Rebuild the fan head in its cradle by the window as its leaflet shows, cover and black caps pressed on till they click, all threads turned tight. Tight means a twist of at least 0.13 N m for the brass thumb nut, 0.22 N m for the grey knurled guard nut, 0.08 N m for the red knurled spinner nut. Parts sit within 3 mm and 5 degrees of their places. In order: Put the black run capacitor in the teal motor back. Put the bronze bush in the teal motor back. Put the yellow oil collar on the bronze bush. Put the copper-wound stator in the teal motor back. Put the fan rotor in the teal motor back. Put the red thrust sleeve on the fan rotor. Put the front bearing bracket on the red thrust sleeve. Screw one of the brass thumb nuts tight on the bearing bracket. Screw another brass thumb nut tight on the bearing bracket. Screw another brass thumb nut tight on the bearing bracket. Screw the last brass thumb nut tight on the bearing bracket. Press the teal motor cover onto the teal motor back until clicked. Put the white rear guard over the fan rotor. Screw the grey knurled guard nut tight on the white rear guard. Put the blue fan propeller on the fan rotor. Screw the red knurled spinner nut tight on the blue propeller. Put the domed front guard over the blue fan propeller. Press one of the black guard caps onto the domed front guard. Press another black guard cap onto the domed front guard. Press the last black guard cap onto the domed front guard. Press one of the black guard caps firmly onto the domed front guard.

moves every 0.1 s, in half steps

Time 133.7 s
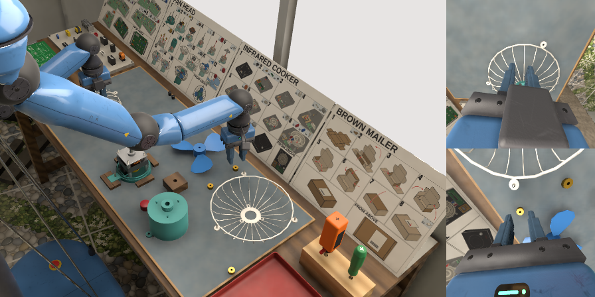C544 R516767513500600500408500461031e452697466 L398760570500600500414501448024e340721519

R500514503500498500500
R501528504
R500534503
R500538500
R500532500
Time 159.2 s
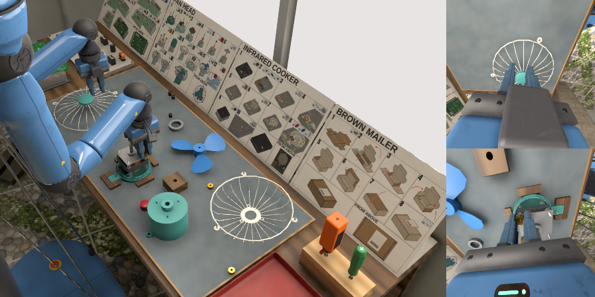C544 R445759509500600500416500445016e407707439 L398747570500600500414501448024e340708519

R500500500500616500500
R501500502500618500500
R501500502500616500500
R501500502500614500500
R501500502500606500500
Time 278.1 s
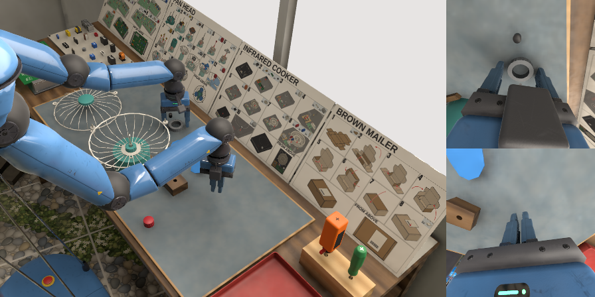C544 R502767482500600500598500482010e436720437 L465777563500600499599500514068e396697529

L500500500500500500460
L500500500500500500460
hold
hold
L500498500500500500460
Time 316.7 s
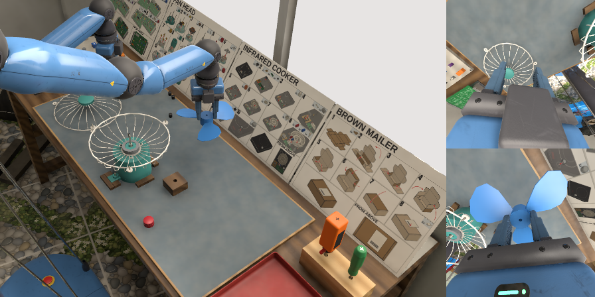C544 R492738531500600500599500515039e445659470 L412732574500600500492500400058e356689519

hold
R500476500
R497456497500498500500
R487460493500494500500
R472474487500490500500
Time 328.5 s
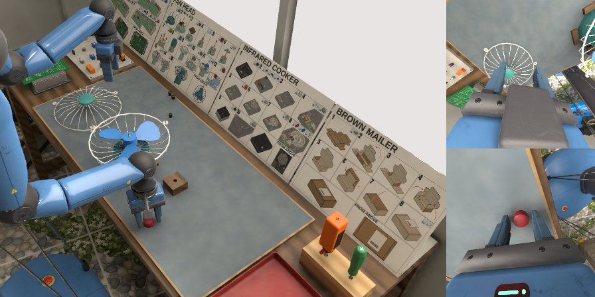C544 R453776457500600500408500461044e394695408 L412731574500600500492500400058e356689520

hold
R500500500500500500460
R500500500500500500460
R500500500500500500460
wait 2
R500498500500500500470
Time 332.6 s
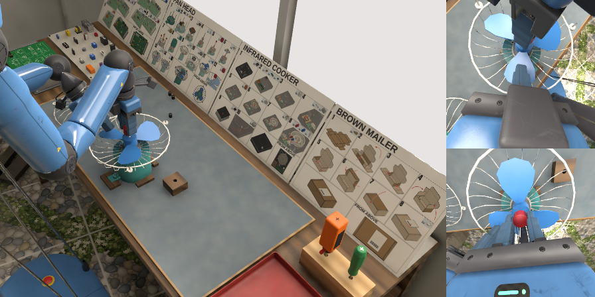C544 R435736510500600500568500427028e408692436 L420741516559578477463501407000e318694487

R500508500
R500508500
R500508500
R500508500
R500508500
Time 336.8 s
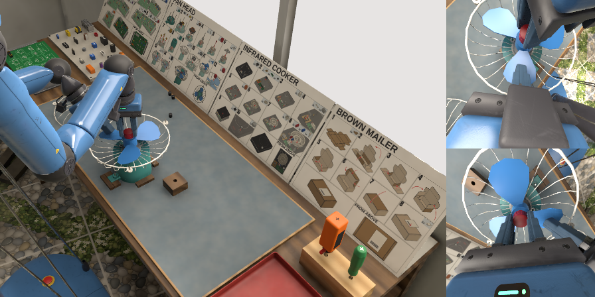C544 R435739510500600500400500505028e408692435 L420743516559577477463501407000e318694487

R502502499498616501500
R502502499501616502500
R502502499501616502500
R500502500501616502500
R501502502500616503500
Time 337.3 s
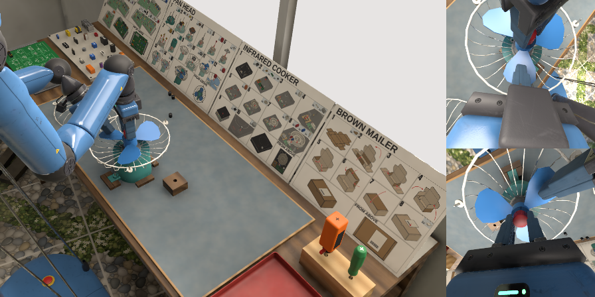C544 R435739510501600500460500592028e408692435 L420743516559577477463501407000e318694487

R501502502500616503500
R501502502500616500500
R501502502500616500500
R503502500500616500500
R503502500500616500500
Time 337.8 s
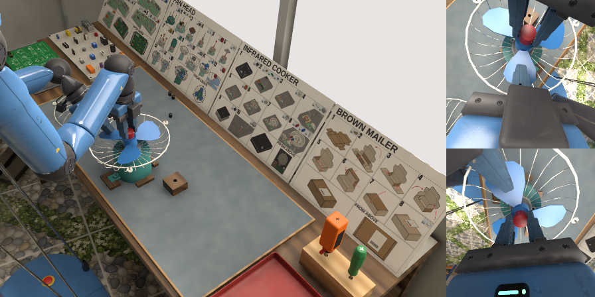C544 R435739510500600500565500576028e408692436 L420744516559577477463501407000e318694487

R503502500501616502500
R503502500500608500510
R500502500500568500507
hold
hold
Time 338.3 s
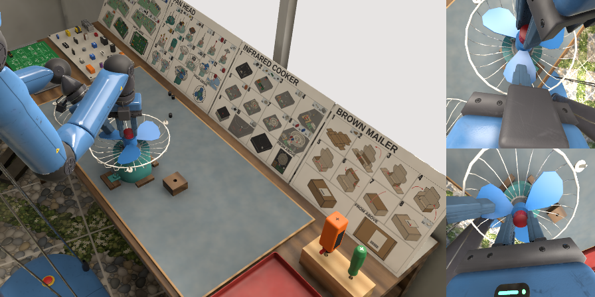C544 R435739510501600500599499512034e408692435 L420744516559577477463501407000e318694487

hold
R503500500
R501500502500492500500
R498500501500452500500
R497500503500406500500 L503504500
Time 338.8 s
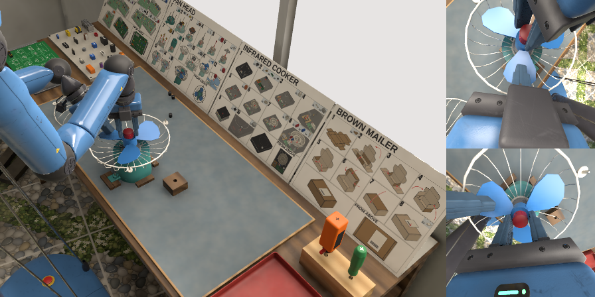C544 R434739510500600500596500528035e408692435 L420744516559578477463500407000e318694487

R498500501500386500500
R500500500500384500500
R500500500498384501500 L502506499
R500500500498384501500
R501500502500384500500
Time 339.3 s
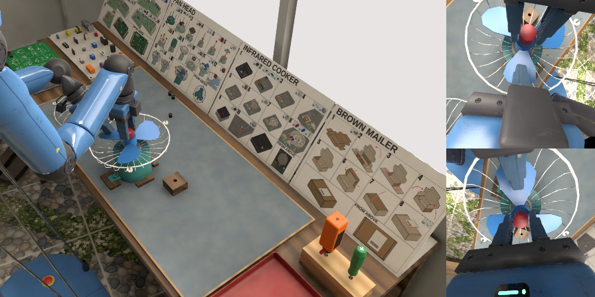C544 R434739510500600500518500598035e408692436 L420744516559578477463500407000e318694487

R502500499500384500500
R502500499500384500500
R501500502500384500500
R501500502500384500500
R500500500500384500500
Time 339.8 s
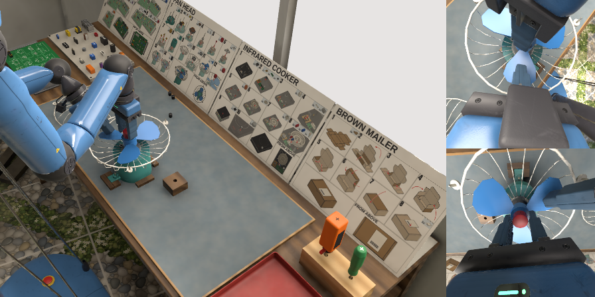C544 R434739510500600500420500560035e408692436 L420744516559578477463500407000e318694487

R502500499500384500500
R503500500500384500500
R501500502500384500500
R500500500500384500500
R500500500500384500500
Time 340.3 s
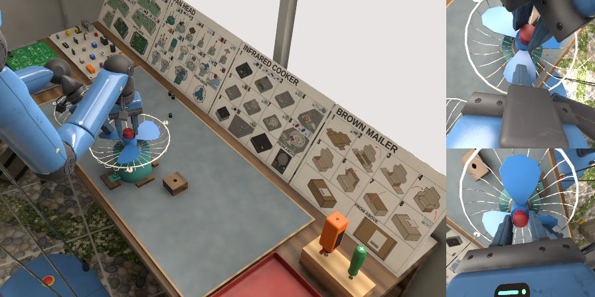C544 R434739510500600500411500455035e408692435 L420744516559578477463500407000e318694487

R500500500500384500500
R503500500500384500500
R503500500500384500500
R500500500500384500500
R500500500500384500500
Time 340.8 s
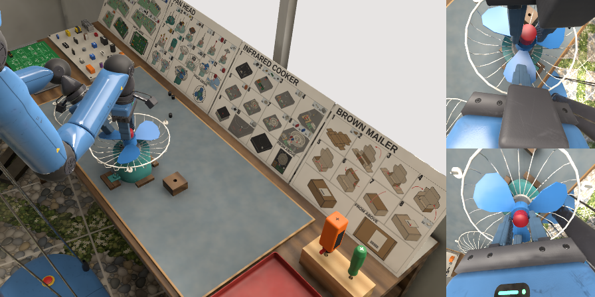C544 R434739510500600500501500400035e408692436 L420744516559578477463500407000e318694487

R500500500500384500500
R501500502500394500465
R503500500500434500500
R502500499500476500500
hold
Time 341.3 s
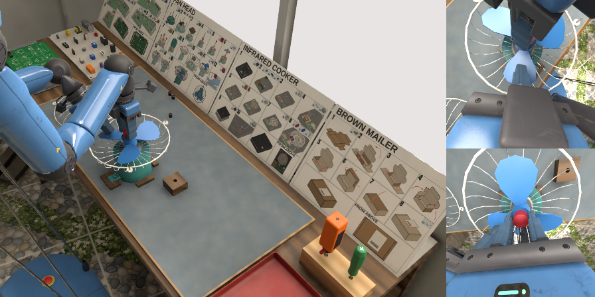C544 R434739510500600500568500427029e408692436 L420744516559578477463500407000e318694487

hold
hold
R500500500500508500500
R503502500500550500500
R504502499500594500500
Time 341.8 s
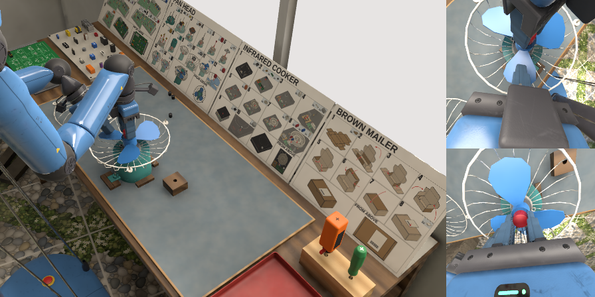C544 R434739510500600500547500412029e408692436 L420744516559577477463501407000e318694487

R504502499500612500500
R504502499500616500500
R504502499498618501500
R503502497498618501500
R503502497498618501500
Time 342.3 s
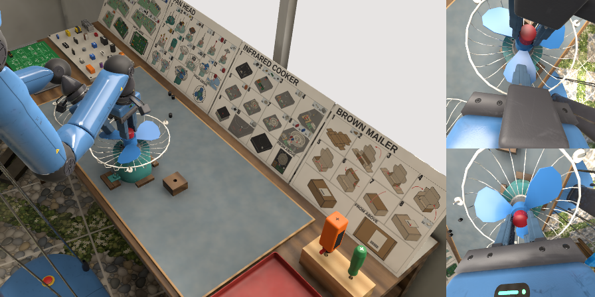C544 R435739510500600501442501419029e408692435 L420744516559577477463501407000e318694487

R503502497497616503500
R503502497497616503500
R503502497497616503500
R500502497497616503500
R500502497498618501500
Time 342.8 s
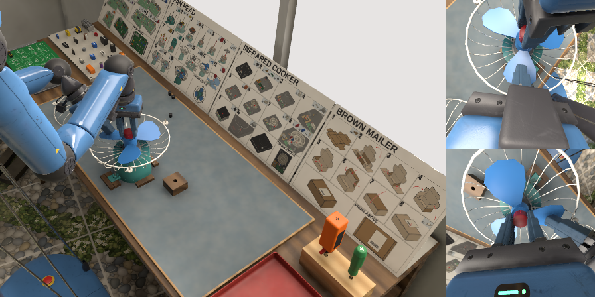C544 R435739510501600500401501516029e408692435 L420744516559577477463501407000e318694487

R502502499500616503500
R502502499500616503500
R503502500500618503500
R503502500501616502500
R503502500501616502500
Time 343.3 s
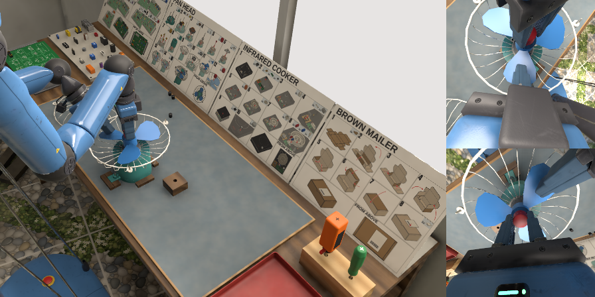C544 R435739510500600500470500595029e408692435 L420744516559577477463501407000e318694487

R503502500501616502500
R503502500500616500500
R503502500500616500500 L502506499
R503502500498618501500
R502502499500616503500
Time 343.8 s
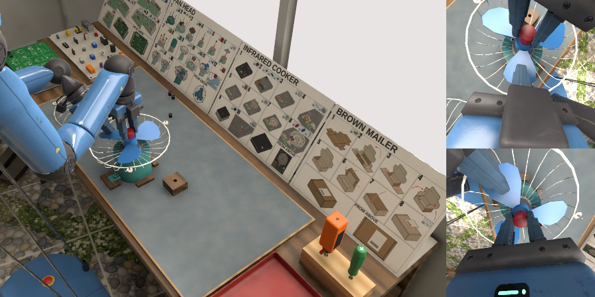C544 R435739510500600500573500569029e408692436 L420744516559577477463501407000e318694487

R502502499501616502500
R502502499498608501510
R502502499498566501507
R502502499498522501500
R500500500500504503500
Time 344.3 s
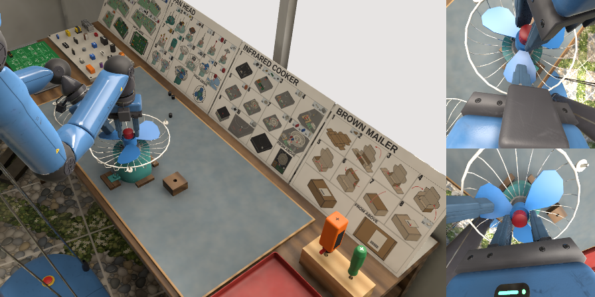C544 R435739510500600500599500512039e408692435 L420744516559577477463500407000e318694487

hold
hold
hold
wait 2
R500500503500450500500
R497500503500402500500
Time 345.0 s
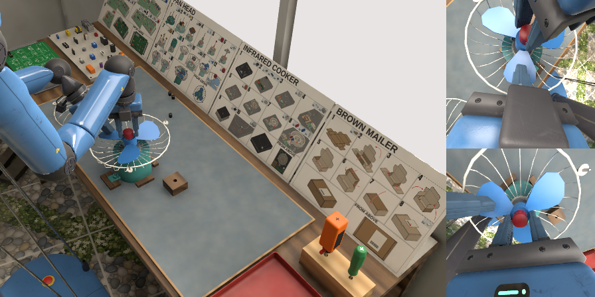C544 R434739510500600500596500527036e408692436 L420744516559578477463500407000e318694487

R498500501500386500500
R500500500500384500500
R500500500500384500500
R500500500500384500500
R503500500500384500500
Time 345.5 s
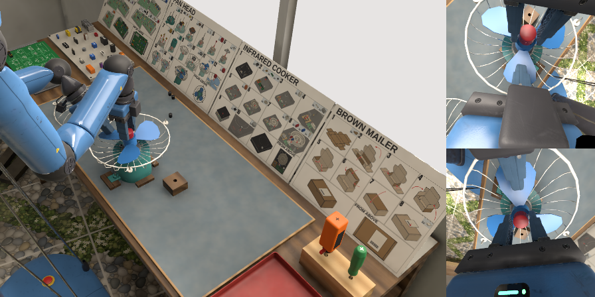C544 R434739510500600500519500598036e408692436 L420744516559578477463500407000e318694487

R503500500500384500500
R501500502500384500500
R500502500500384500500
R500502500500384500500
R502500499500384500500
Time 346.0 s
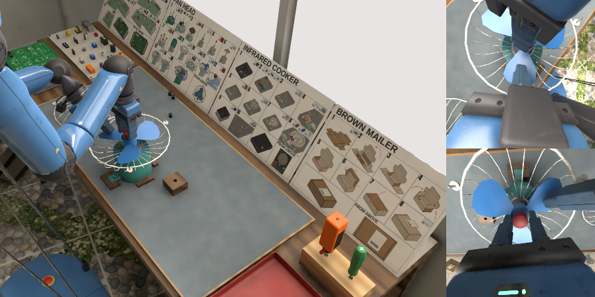C544 R434739510500600500420500560036e408692435 L420744516559578477463500407000e318694487

R503500500500384500500
R501500502500384500500
R501500502500384500500
R502500499500384500500
R502500499500384500500
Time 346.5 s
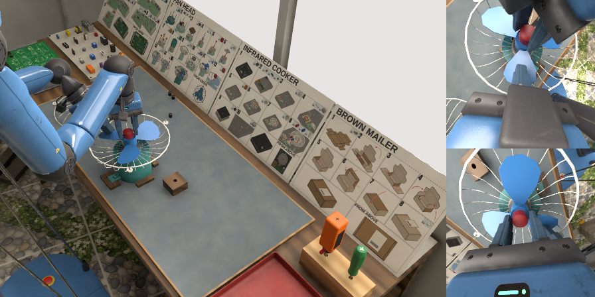C544 R434739510500600500411500455036e408692435 L420744516559578477463500407000e318694487

R501500502500384500500
R501500502500384500500
R502500499500384500500
R502500499500384500500
R501500502500384500500
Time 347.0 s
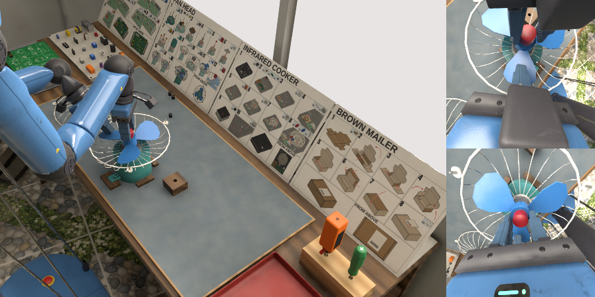C544 R434739510500600500501500400036e408692435 L420744516559578477463500407000e318694487

R501500502500384500500
R502500499500392500464
R502500499500434500500
R500500500500478500500
hold
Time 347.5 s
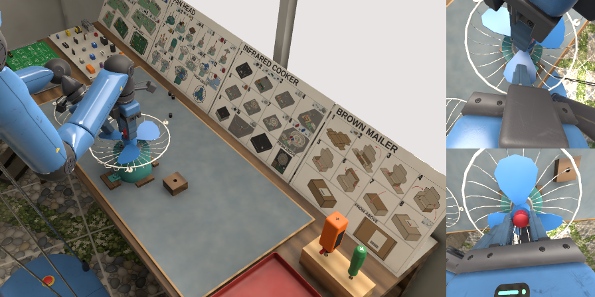C544 R434739510500600500568500427036e408692436 L420744516559578477463500407000e318694487

hold
R501502502
R501502502500508500500
R503502500500548500500
R504502499500594500500
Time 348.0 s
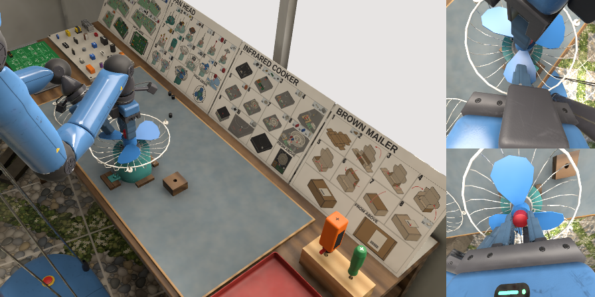C544 R434739510500600500556500417029e408692436 L420744516559578477463501407000e318694487

R506502498500612500500
R506502498500616500500
R504502499498618501500
R503502497497616500500
R503502497497616500500
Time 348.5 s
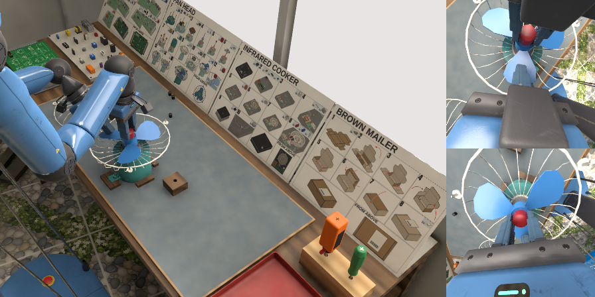C544 R435739510500600501452501413029e408692435 L420744516559577477463501407000e318694488

R503502497498616501500
R502502496497616503500
R502502496497616503500
R500502497497616503500
R502502499498616504500
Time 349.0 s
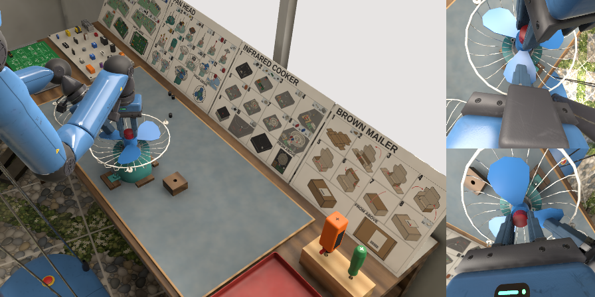C544 R435739510501600501400501505029e408692435 L420744516559577477463501407000e318694488

R502502499500616503500
R502502499500616503500
R500502500500616503500
R500502500501616502500 L500506500
R500502500501616502500
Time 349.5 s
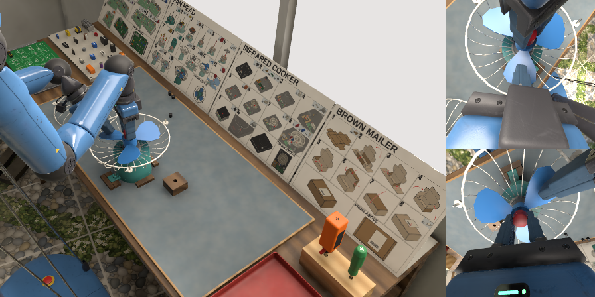C544 R435739510501600500460500592029e408692435 L420744516559577477463500407000e318694487

R503502500501616502500
R503502500501616502500
R503502500501616502500
R501502502500618500500
R500502500500616500500
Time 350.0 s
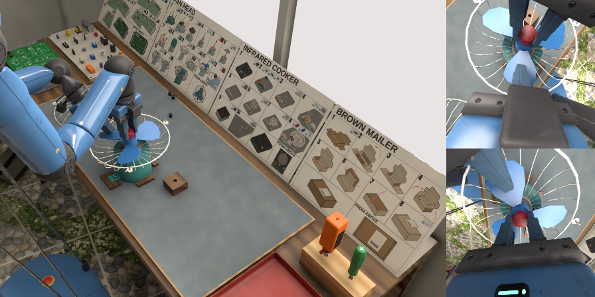C544 R435739510500600500565500576029e408692435 L420744516559577477463501407000e318694487

R502502499500616500500
R502502499500608503510
R502502499500568503507
hold
hold
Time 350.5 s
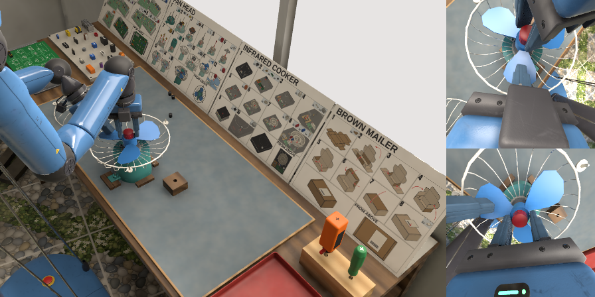C544 R435740510500600500599500512039e408692435 L420744516559577477463500407000e318694487

R501500502500492500500
R500500503500450500500
R497500503500406500500
R497498503500388500500
R498500501500384500500
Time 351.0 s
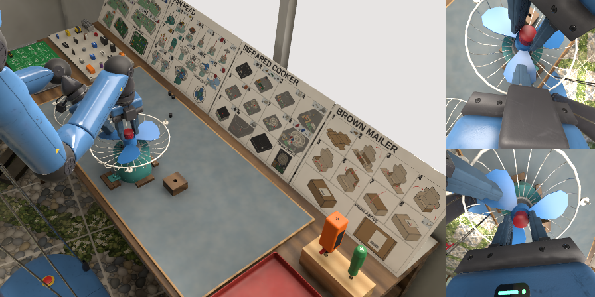C544 R434740510500600500575500566036e408692435 L420744516559578477463500407000e318694487

R500500500500384500500
R500500500500384500500
R500500500500384500500
R503500500500384500500
R503500500500384500500
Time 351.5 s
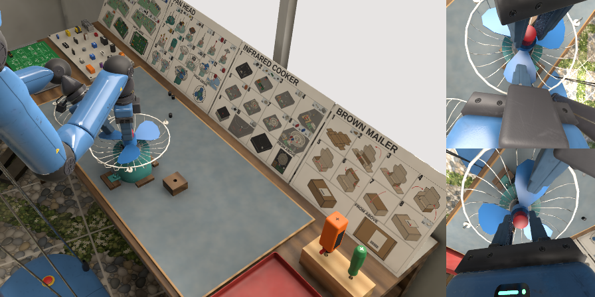C544 R434740510500600500474500597036e408692435 L420744516559578477463500407000e318694487

R500500500500384500500
R500500500500384500500
R500500500500384500500
R503500500500384500500
R503500500500384500500
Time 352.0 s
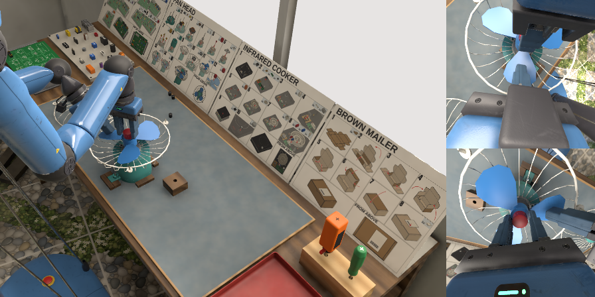C544 R434740510500600500402499520036e408692435 L420744516559578477463500407000e318694487

R501500502500384500500
R500500500500384500500
R500500500500384500500
R502500499502386499500
R503500500502386499500
